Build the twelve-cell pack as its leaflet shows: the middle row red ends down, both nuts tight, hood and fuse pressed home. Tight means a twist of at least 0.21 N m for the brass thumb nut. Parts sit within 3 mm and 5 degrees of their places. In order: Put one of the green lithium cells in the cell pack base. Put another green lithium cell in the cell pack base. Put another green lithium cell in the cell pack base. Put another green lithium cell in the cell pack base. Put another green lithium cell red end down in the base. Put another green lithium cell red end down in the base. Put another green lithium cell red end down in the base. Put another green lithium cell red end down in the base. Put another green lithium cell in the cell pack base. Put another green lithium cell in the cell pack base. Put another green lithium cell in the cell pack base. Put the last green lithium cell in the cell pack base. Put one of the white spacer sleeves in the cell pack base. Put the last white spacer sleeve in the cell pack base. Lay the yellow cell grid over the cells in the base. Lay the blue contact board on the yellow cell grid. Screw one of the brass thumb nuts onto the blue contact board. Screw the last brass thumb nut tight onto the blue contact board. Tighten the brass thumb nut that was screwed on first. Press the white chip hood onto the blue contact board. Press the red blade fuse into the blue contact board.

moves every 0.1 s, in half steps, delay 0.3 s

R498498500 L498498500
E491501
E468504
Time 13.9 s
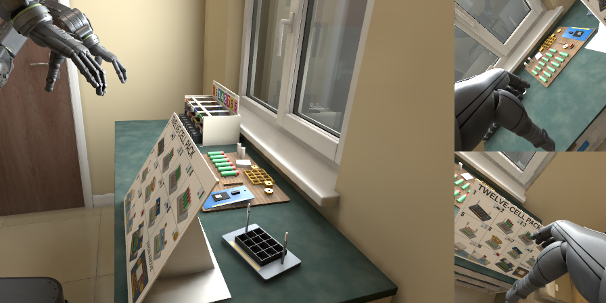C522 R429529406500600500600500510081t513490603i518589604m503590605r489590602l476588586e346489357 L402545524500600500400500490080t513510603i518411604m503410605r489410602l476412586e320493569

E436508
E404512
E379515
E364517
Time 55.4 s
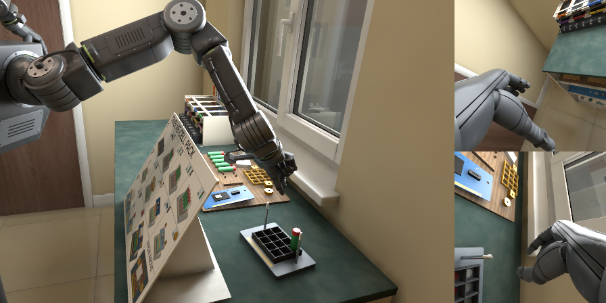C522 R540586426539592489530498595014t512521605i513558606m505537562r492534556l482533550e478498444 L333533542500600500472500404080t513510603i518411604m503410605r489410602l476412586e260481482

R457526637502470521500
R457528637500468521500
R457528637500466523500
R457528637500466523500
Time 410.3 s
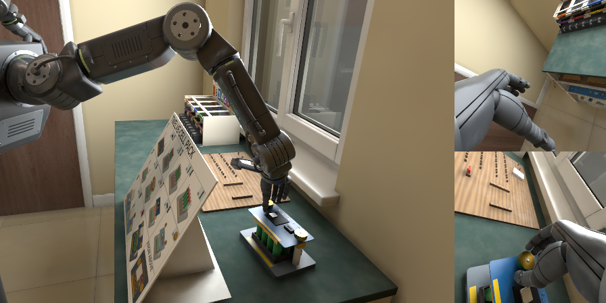C522 R533597422500600500533500594036t513515604i517564606m503564605r490564602l477566592e483500422 L333533541500600500472500404080t513510603i518411604m503410605r489410602l476412586e260480481

hold
Ri500494500m500494500r500495500l500495500
Rt500504500i500494500m500494500r500495500l500495500
Rt500501500i500494500m500494500r500495500l500495500
Rt500499500i500498500m500494500r500495500l500495500
Rt500501500i500497499m500499500r500495500l500494500
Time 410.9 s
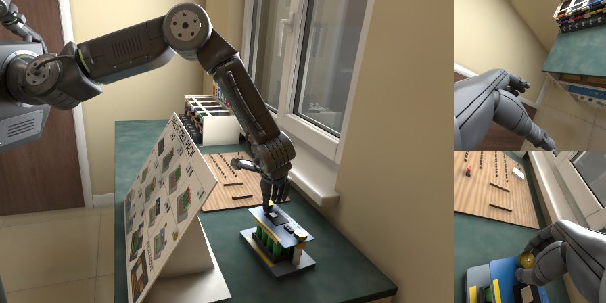C522 R533597422500600500533500594028t513519604i517558606m503559605r490560602l477561592e483501422 L333533542500600500472500404080t513510603i518411604m503410605r489410602l476412586e260480481

Rt500510498i500494498m500499499r500493500l500493500
Rt501517496i500491497m500497498
Ri500491497m500496498
Rt501515496i500490497m500495498
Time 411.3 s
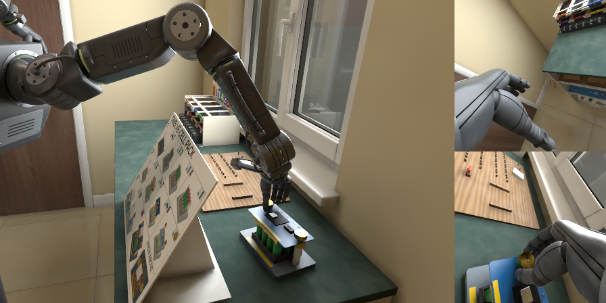C522 R533597422500600500533500594024t513518605i517555606m503554606r490553602l476554592e483500422 L333533542500600500472500404080t513510603i518411604m503410605r489410602l476412586e260480481

Rt501515496i499489497r500499500
Rt501516496
hold
Rt501517495m501494498
hold
Ri500488497
R498498499500506500500t502526490i499483494m500492497
R496498499498518499500t503534485i499479492m500489496
R496500499498530499500t503535484i499478491m501489495
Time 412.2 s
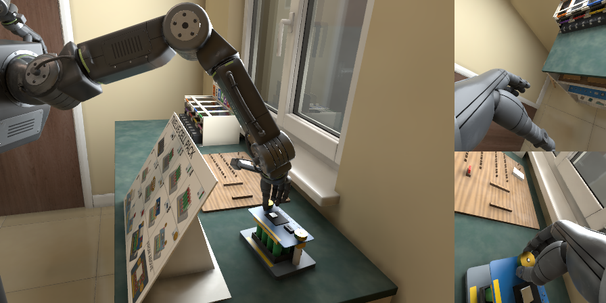C522 R533597422500600500533500594020t513521604i517554606m503554605r490547602l476549592e483501422 L333533542500600500472500404080t513510603i518411604m503410605r489410602l476412586e260480481

R498500499500538500500t504537481i499477489m501488494
R498500499500542500500t505536482i498478490
R498498499500544500500t505535483i496480491
R501498498500538500500t507534484i499480492m500487495
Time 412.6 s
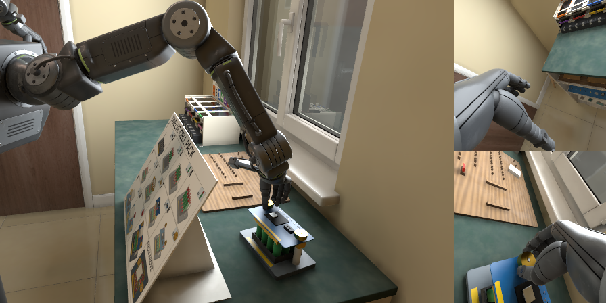C522 R533597422500600500540500592019t512522604i519553606m503554606r490547602l476549592e482499422 L333533541500600500472500404080t513510603i518411604m503410605r489410602l476412586e260480481

Rt510533485i503481492m501488495
Rt511531486i501483493
R499498496500506500500t509529488i496486494
R499498498t508527489m500488495
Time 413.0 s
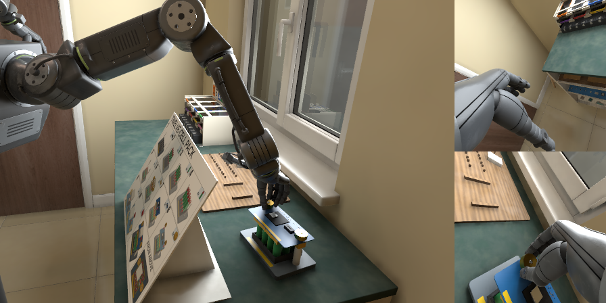C522 R532597422500600500557500582019t507522604i514553605m503555605r490547602l476549592e481496424 L332533542500600500472500404080t513510603i518411604m503410605r489410602l476412586e260480481

Rt509527489i498485494
hold
R501498496500506500500
R501498498500514500500t511527489e497492497
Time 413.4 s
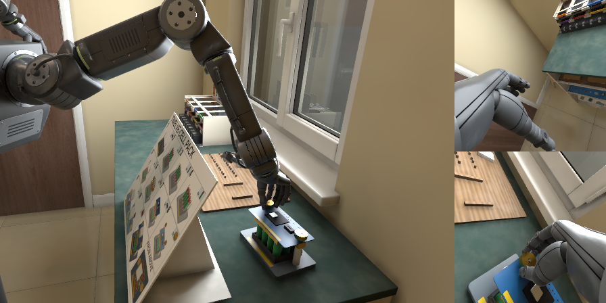C522 R533597422500600500564500577019t509523604i519552605m504556606r490547602l476549592e481496424 L333533542500600500472500404080t513510603i518411604m503410605r489410602l476412586e260480481

R501498498498522499500t511528489i497484494m501487495
R501498498500526500500t511529488
R501498498500524500500
hold
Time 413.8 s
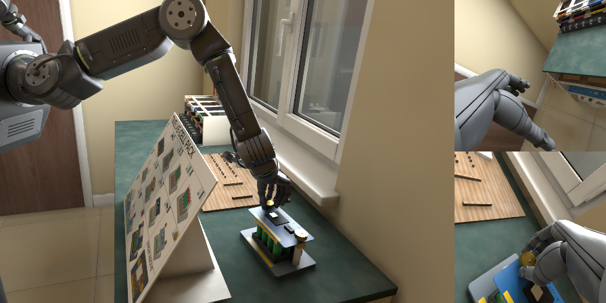C522 R533597422500600500565500576018t510523604i520552605m503555606r490547602l476549592e481495424 L333533542500600500472500404080t513510603i518411604m503410605r489410602l476412586e260480481

Rt512529488
hold
hold
R501500496498518499500t513528488
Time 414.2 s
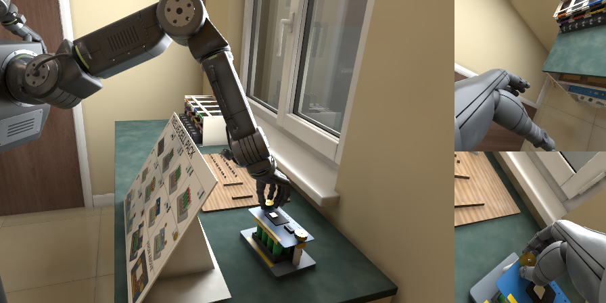C522 R533597422500600500573500568019t510523604i518552605m503556606r490547602l476549592e480494424 L333533542500600500472500404080t513510603i518411604m503410605r489410602l476412586e260480481

R501500496498530499500
R501498496500530500500
hold
hold
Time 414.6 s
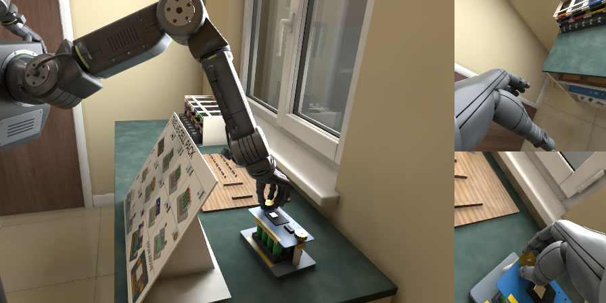C522 R533597422500600500576500565019t510523604i518552605m503556606r490547602l476549592e480493425 L333533542500600500472500404080t513510603i518411604m503410605r489410602l476412586e260480481

Rt511529487m501487494
hold
hold
R501498496500518500500t512530487i498483493m500486494
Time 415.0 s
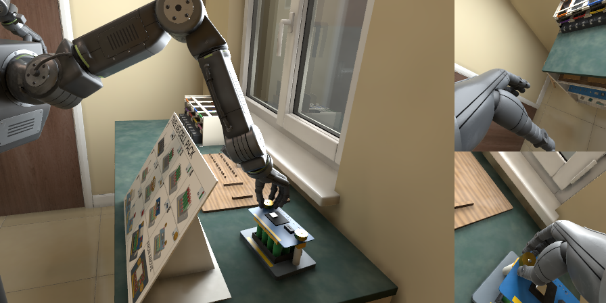C522 R533597422500600500583500556019t512522604i518552605m503556606r490547602l476549592e479492426 L333533542500600500472500404080t513510603i518411604m503410605r489410602l476412586e260480481

R501498496500532500500t512531486
R501500496498530499500e494492507
hold
hold
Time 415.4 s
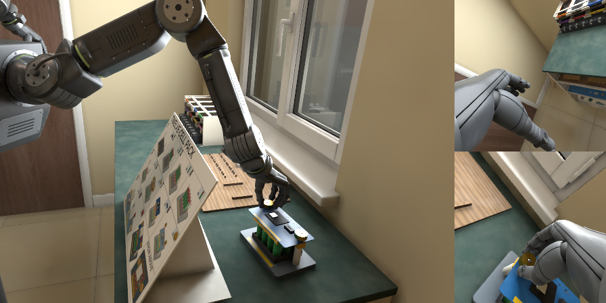C522 R533597422500600500585500553019t512522604i518552605m503556606r490547602l476549592e479492426 L333533542500600500472500404080t513510603i518411604m503410605r489410602l476412586e260480481

R500498494500506500500
Rt505526488m502486494
Rt493513495i500484494m501489497r500498500l500498500
Rt494504499i500487495r500497500l500496500
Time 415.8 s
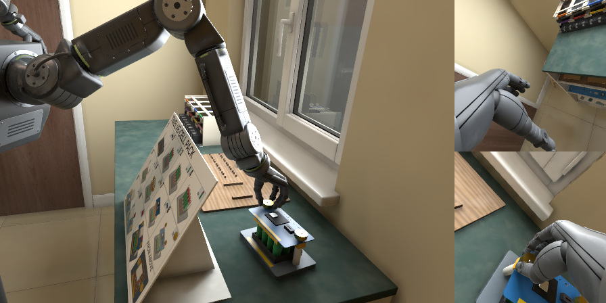C522 R533597423500600500590500544010t522530602i517550605m502555605r490547602l476549592e478491426 L332533542500600500472500404080t513510603i518411604m503410605r489410602l476412586e260480481

R494494492t493497503i499494498m500497499r499502501l500501501
Rt490482507i498506500m500507500r500508500l499508501
Rt491471508i500516501m500512500r500518500l501516500
Rt490469507i500518501m500511500l501512499
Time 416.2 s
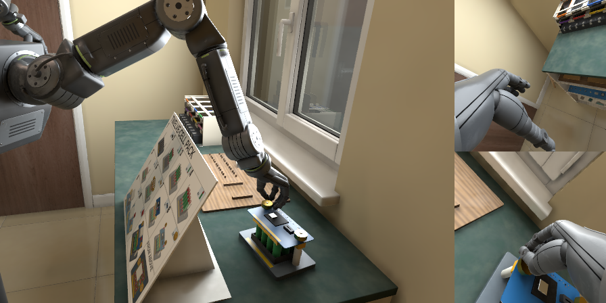C522 R534597422500600500590500543000t526545596i519546604m503550605r490545602l476547592e478491426 L333533542500600500472500404080t513510603i518411604m503410605r489410602l476412586e260480481

Rt488466506i500512500m500508500l501507499
Rt486463505i500504500l500505499
Rt485461504r500501500
Rt483460502l500503500
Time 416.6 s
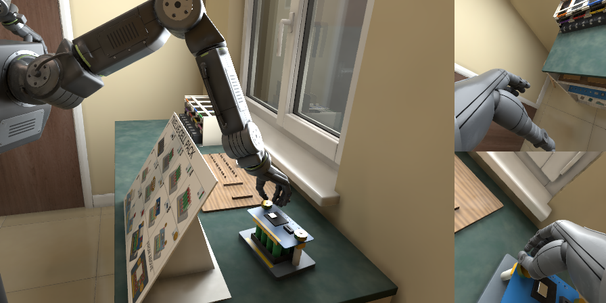C522 R534596423500600500591500542012t524537599i518562605m503562605r489562603l477561592e478490427 L333533542500600500472500404080t513510603i518411604m503410605r489410602l476412586e260480481

Rt481463500
Rt489490498
Rt502513502
Rt507519502
